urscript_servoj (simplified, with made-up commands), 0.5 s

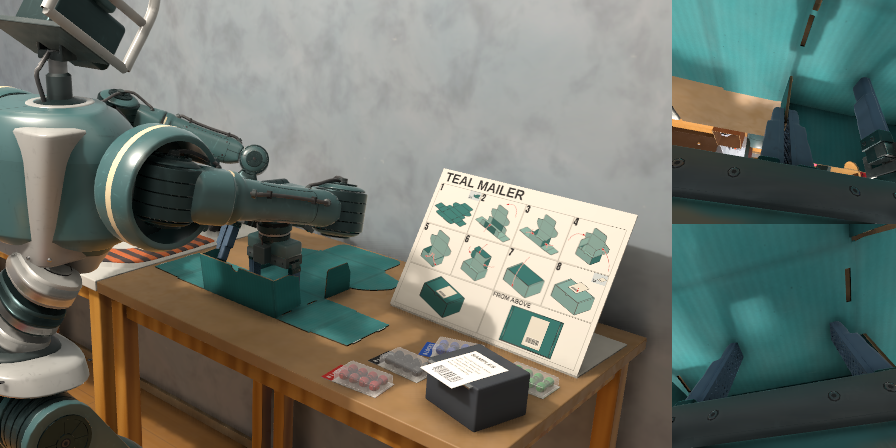R joints 76 17 -95 85 -103 80 -111, 467 -34 15, 1 0 -100, 0 -100 0, 95. L joints 90 19 -110 71 117 -89 47, 450 105 69, -45 0 -89, 0 -100 0, 3. Torso joints 316. Base. Camera -687 -1159 684, 73 61 -31, 65 -76 4
right: servoj([1.3328, 0.3021, -1.6571, 1.4784, -1.7913, 1.3944, -1.9308])
right: rq_move(34)
left: servoj([1.5777, 0.3361, -1.9146, 1.2448, 2.0457, -1.5587, 0.8244])
left: rq_move(248)
set_torso([0.316])
set_base([0.000, 0.000, 0.0000])

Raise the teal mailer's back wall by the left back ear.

right: servoj([1.3179, 0.2986, -1.6685, 1.4669, -1.7980, 1.3821, -1.9431])
right: rq_move(33)
left: servoj([1.5568, 0.3296, -1.9194, 1.2294, 2.0372, -1.5424, 0.8253])
left: rq_move(181)
set_torso([0.315])
set_base([0.000, 0.000, 0.0001])
